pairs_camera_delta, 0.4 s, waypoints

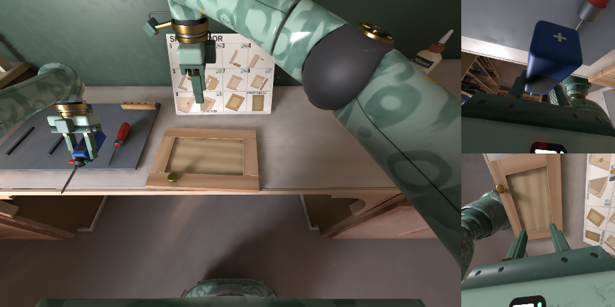R -77 -158 441, 0 61 79, -1 -79 61, 45. L -449 4 532, 0 94 33, 100 0 0, 42. Base. Head 0 53. Camera 1273, 0 -60 -80

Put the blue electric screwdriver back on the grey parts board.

R: position x=+0 y=+0 z=-1 rotation rx=+0.3 ry=+0.0 rz=+0.3 | L: position x=+0 y=+0 z=-1 rotation rx=+0.1 ry=+0.0 rz=+0.0 grip=-10 | base forward=+38 left=-32 turn_left=+0.0 | head pan=-0.1 tilt=+0.0
